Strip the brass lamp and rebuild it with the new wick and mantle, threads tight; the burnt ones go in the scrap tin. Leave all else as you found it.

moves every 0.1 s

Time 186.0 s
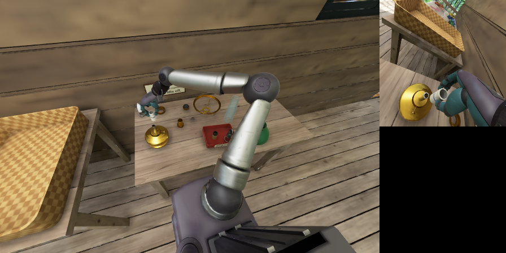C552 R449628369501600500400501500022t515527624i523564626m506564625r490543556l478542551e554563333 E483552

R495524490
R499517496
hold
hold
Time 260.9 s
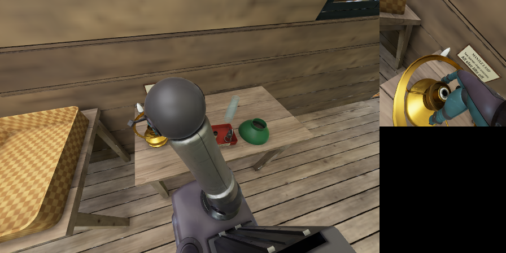C552 R446653368501600499452501587090t515493624i523596627m506600625r490540566l479539560e496541291 E483552

R501498500500472501500
R501497500500471501500e546501540
R501497500500469501500
R501497500500466501500e543509540
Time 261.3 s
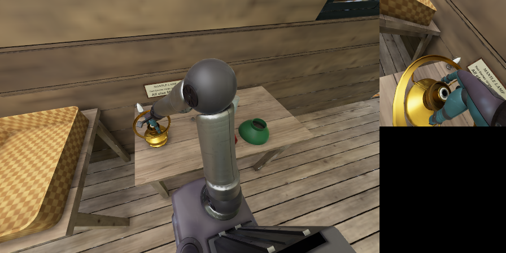C552 R446653368501600500425501567090t515493624i523596627m506600625r490540566l479539560e511540304 E483552

R501498500500463501500
R500498500500455501500
R500498499500446501500
R501498500499439501500e524533549
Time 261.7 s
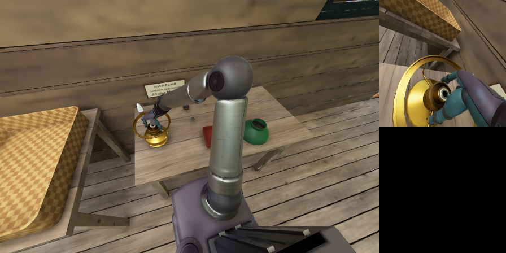C552 R446653368501600500403501523090t515493624i523596627m506600625r490540566l479539560e525546319 E483552

R502498500499436501500
R502499500499434501500
R502500500500434501500
R502502500500434500500
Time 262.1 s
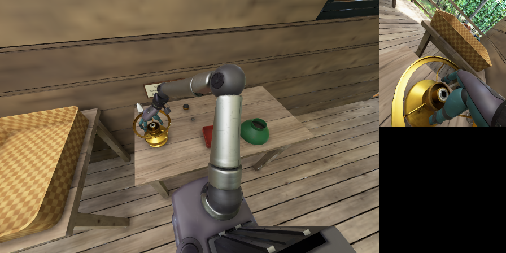C552 R446652368500600501413500450090t515493624i523596627m506600625r490540566l479539560e527558334 E483552

R502503500500436500500
R502503499499442499500
R502503499499449499500
R501503499500459499500
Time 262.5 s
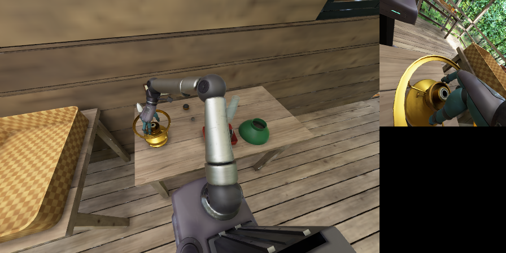C552 R446653368499600500465500406090t515493624i523596627m506600625r490540566l479539560e518571344 E483552

R501503499500469499500
R501502499500480499500
R501501499500490499500
hold
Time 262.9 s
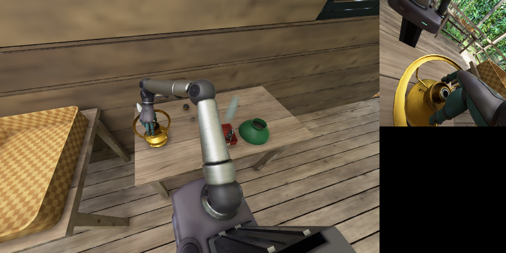C552 R446653368500600500493500400090t515493624i523596627m506600625r490540566l479539560e511576346 E483552

R501499499
hold
hold
Rt500511500i500497498m500489500
Rt500512500i500496498m500488500
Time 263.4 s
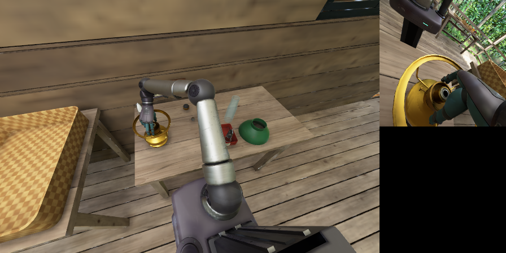C552 R446653368500600500494500400085t515496625i523596627m506597625r490540566l479539560e511576346 E483552

R501499499500501500500t500510500i500495499m500488500
Rt500510500i501491500m500489500
Rt500498500i501489500m500501500
R501499500500502500500i500497500
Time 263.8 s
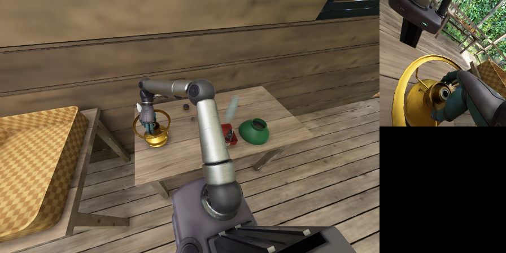C552 R446653368500600500493500400070t515503625i524588626m506589626r490540566l479539560e511576346 E483552

R502500500501508500500t500518500i499497500m500492499r500500499l500500499
R502500500501516500500t502536496i498487500m500482497r500500497l501500497
R501500500500527500500t504548489i498478498m500476494
R501500499500537500500r500500497l501501497
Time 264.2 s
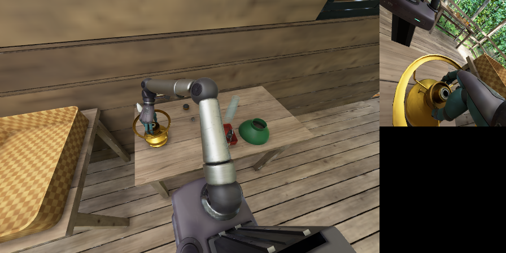C552 R446654368500600500478500403067t515506625i524588626m506588625r490540564l479539557e514574345 E483552

R501499499500545501500i498476498m500475495r500500497e528473486
R501499499500550501500r500500497l500500498
R501499499500553501500r500500497l500500498
R501500499500554500500
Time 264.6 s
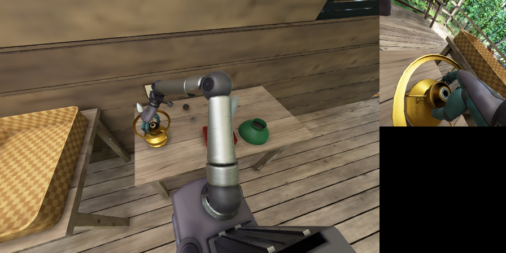C552 R446654368500600500430500429066t515506625i525588626m505588625r490540560l479540554e523564339 E483552

R501500499500554500500r500501497l500501498
R501500500500554500500
R501500500501553500500
R501500499501552500500r499501498l500501499
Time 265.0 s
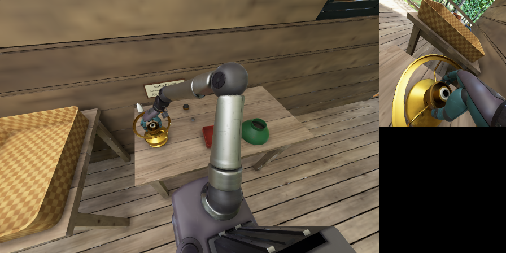C552 R446654368501600499401501484066t515506625i525588626m505588625r490541558l479541552e527553328 E483552

R501500499501551500500
R502500500501550500500
R502500499501547500500
R502500499501543500500
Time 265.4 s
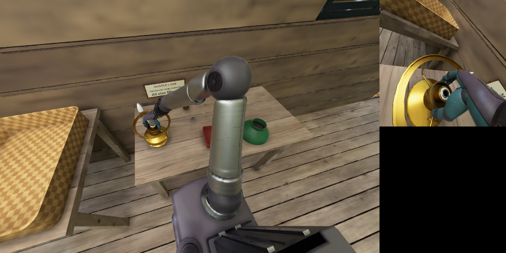C552 R446654368500600500409500541066t515507625i525588626m505588625r490542556l478541551e521544315 E483552

R502500500500538500500
R501500500500533500500e455492459
R501501500500529499500
R501501499501527499500e454500460
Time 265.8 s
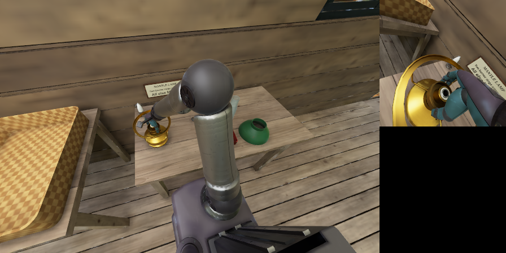C552 R446654369499600499433500575066t516507625i525588626m505588625r490542556l478541551e506540301 E483552

R501500499501527499500
R501500499500527499500e452508458
R502501500500531499500e448514455
R502501500500536498500
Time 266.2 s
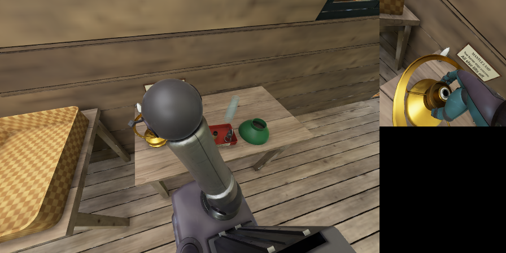C552 R446654368499600499461500592066t516507625i525588626m505588625r490542556l478541551e491542288 E483552

R502501500501540498500
R501500500501543498500
R501500500501546498500t500546489r500501499l500500499e444544457
R501500500500548499500
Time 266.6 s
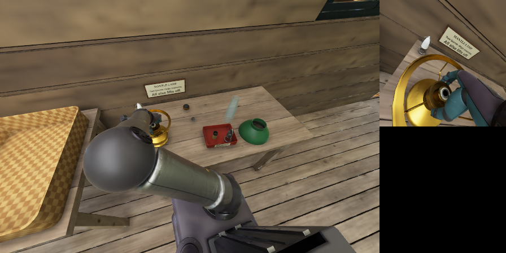C552 R446654369499600500509500600066t517506625i525588626m506587625r490542556l478542551e472553272 E483552

R501500500500550499500
R502500500500551499500
R502500499500552498500
R502500499499553498500
